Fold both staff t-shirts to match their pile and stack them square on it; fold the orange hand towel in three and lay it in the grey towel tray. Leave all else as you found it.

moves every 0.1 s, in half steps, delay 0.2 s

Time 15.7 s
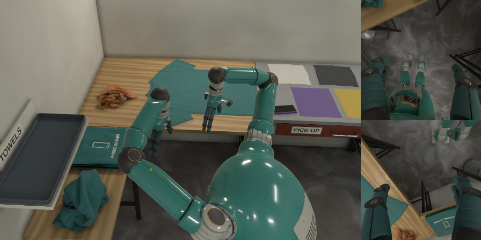C540 R542756563499600500454500411126t500425646i512574647m488574647e605725593 L486756525501600500547500589126t500575645i512426647m488426647e464713454

hold
B501500498
B504499491
B507499482
B511498473
B515498465
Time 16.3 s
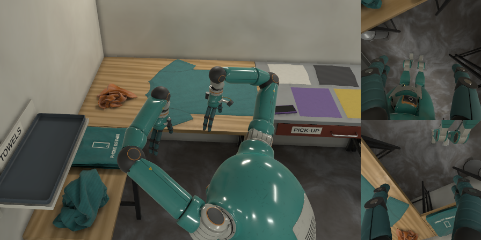C540 R544755565499600501451500413126t500425646i512574647m488574647e608725593 L487756528501600500549500587126t500575645i512426647m488426647e463713458

B518497457
B521496449
B523495442
B526494436
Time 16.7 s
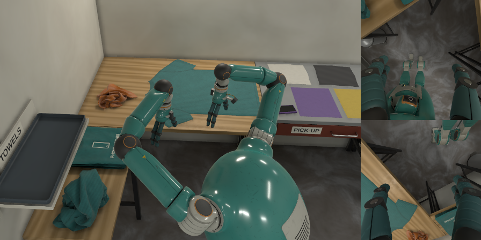C540 R551755572499600501441500419126t500425646i512574647m488574647e618726592 L490756542501600500559500581126t500575645i512426647m488426647e458713477

B528494431
B530494426
B531493422
B533493419
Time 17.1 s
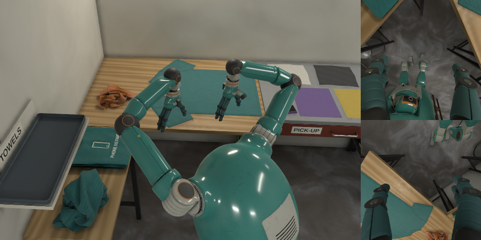C540 R566756582499600501426500433126t500425646i512574647m488574647e636726588 L500756566501600500574500567126t500575645i512426647m488426647e455713507

B533493418
B534493417
B534492417
B533492419
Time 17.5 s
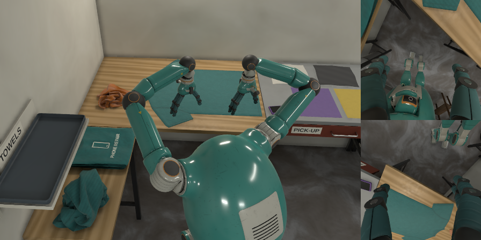C540 R589755591499600501410500456126t500425646i512574647m488574647e655726579 L520756593501600499590500544126t500575645i512426647m488426647e460713544

B531493421
B530494424
B529494428
B527494433
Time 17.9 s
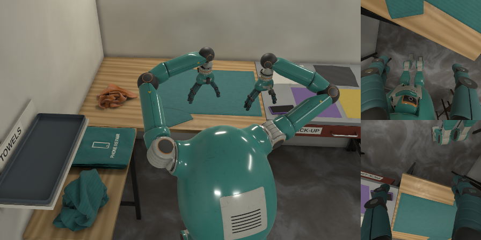C540 R607756593499600501403500476126t500425646i512574647m488574647e671726565 L541756609500600499597500524126t500575645i512426647m488426647e474713578

B525495439
B522496446
B519496453
B516497460
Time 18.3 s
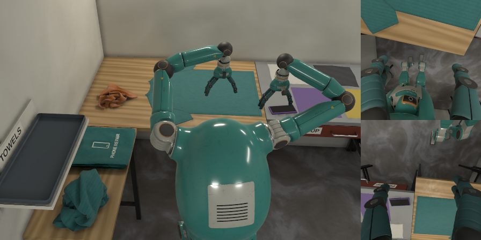C540 R625756591500600501400500496126t500425646i512574647m488574647e681726552 L563756620500600499600500504126t500575645i512426647m488426647e490713602

B513498469
B509499478
B506499486
hold
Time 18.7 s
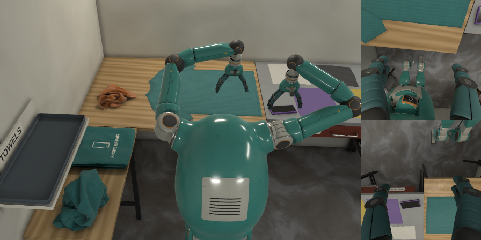C540 R632756589500600501400500504126t500425646i512574647m488574647e685726545 L573756624500600499600500495126t500575645i512426647m488426647e500713613

hold
hold
hold
hold
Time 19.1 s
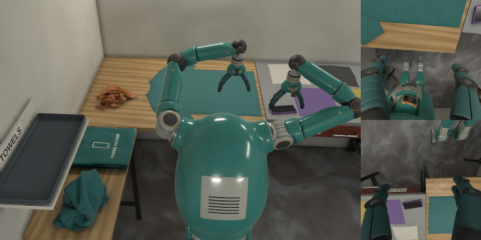C540 R632756589500600501400500505126t500425646i512574647m488574647e685726544 L573756624500600499600500495126t500575645i512426647m488426647e501713614

Rt500501500i500499500m500499500 L497500501t500499500i500501500m500501500
Rt500509500i500491500m500491500 L476502503500498500500t500491500i500509500m500509500
Rt500512500i500488500m500488500 L452506507500496500500t500488500i500512500m500512500
Rt500511500i500489500m500489500 L437510509500496500500t500489500i500511500m500511500
Rt500508499i500490499m500490499 L431512507500494500500t500491500i500511500m500511500
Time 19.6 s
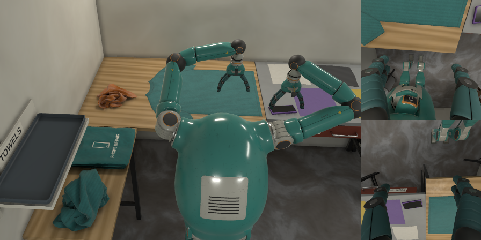C540 R632756589500600501400500505116t500433646i512566647m488566647e685726544 L569757624500600499600500496116t500568646i512434647m488434647e496713615

Rt500507500i500489500m500489500 L428516508500494500500t500493500i500511500m500511500
Rt500506500i500489500m500489500 L424520510500494500500t500494500i500511500m500511500
Rt500506500i500488500m500488500 L421524510499492502500t500494500i500511500m500511500
Rt500507500i500489500m500489500 L420528509499492502500t500494500i500511500m500511500
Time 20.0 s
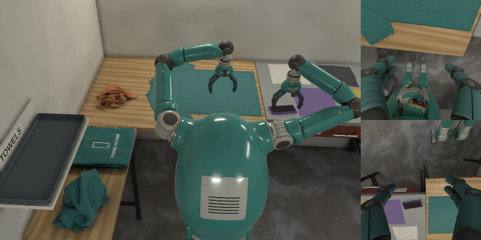C540 R632756589500600501400500505094t500442646i512553647m488553647e685726544 L553760626501600500600499501093t500558646i512447647m488447647e480716615

Rt500508500i500489500m500489500 L421534510500492500500t500493500i500511500m500511500
Rt500508500i500488500m500488500 L421538510500492500500t500492500i500511500m500511500e427514480
Rt500508500i500490500m500490500 L422542509499492502500t500491500i500511500m500511500e431516478
Rt500509500i500495500m500495500 L425544508499492502500t500491500i500505500m500505500
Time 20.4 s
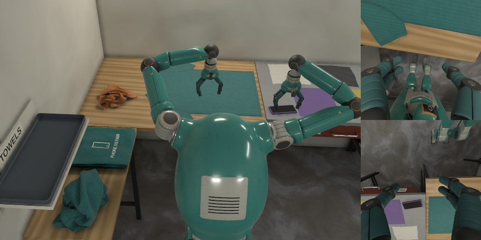C540 R632756589500600501400500505075t500449646i512542647m488542647e685726544 L538766628501600500600499506076t500551646i512458647m488458647e463720612

Rt500509500i500496500m500496500 L430548509500492500500t500491500i500505500m500505500
Rt500509500 L432546508502492501500t500491500
Rt500502499i500496499m500496499 L438546507502494501500t500498499i500504499m500504499
Rt500510498i500491498m500491498 L442548507500494500500t500490498i500509498m500509498
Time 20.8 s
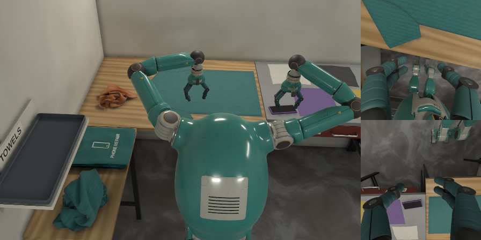C540 R632756589500600501400500505058t500459646i512534647m488534647e685726544 L522776630501600500599500512058t500541646i512465647m488465647e449726607

Rt500502500i500499500m500499500 L448550506500494500500t500498500i500501500m500501500
Rt500509499i500495499m500495499 L452552504499494502500t500490498i500505499m500505499
Rt500500501i500505501m500505501 L460554502499494502500t500500501i500496501m500496501
L465556503500496500500
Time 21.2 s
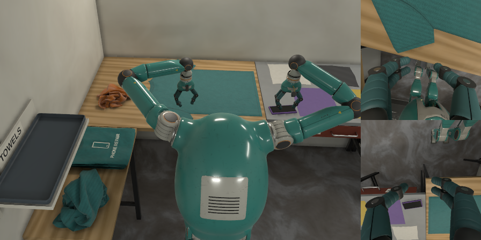C540 R632756589500600501400500505046t500467645i512529646m488529646e685726544 L509788631500600500598500517046t500533645i512471646m488471646e440731601

L469552503500496500500t500503501e479514484
Ri500502500m500502500 L474544502500496500500
Rt500499500 L484526502
Li500499500m500499500
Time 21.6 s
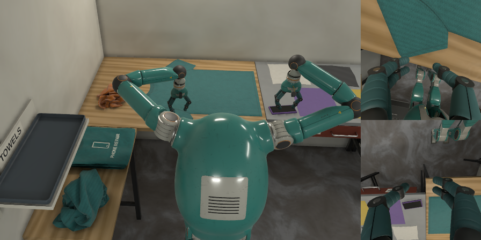C540 R632756589500600501400500505049t500467646i512533647m488533647e685726544 L503798632500600499598500520048t500534646i512468647m488468647e436734598

hold
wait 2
R501502503
R502504511501502503500
R505506518500504507500
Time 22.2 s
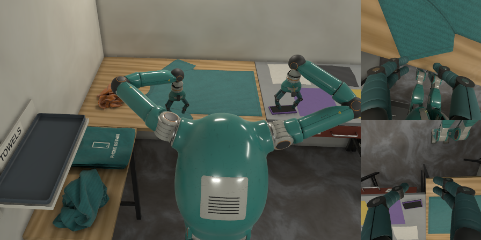C540 R632756589500600501400500505050t500466646i512533646m488533646e685725544 L501800632500600500598500521049t500534646i512467647m488467647e435735598

R505508525501506510500e508526513
R505512532502506511500
R505516539501506513500e507530519
R505522544500506514500e506536523
